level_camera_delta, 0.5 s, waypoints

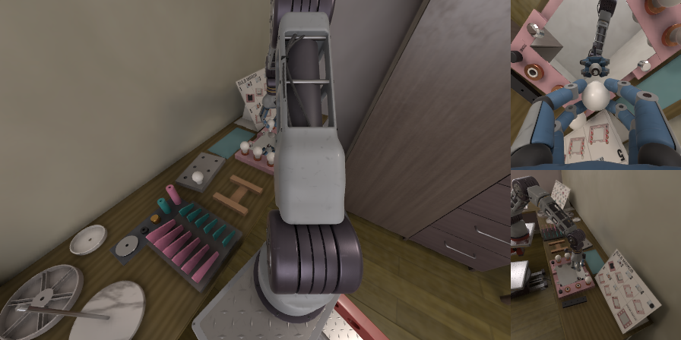R 77 452 769, -1 100 -1, -96 -1 -29, 24, tips 19 -20 146, 18 20 146, -18 20 146, -18 -20 146. Base. Camera 571, 0 72 70, 100 0 0

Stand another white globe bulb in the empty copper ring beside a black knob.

R624504518500415500485t500503499i501496499m501495499r501504499 B500500500
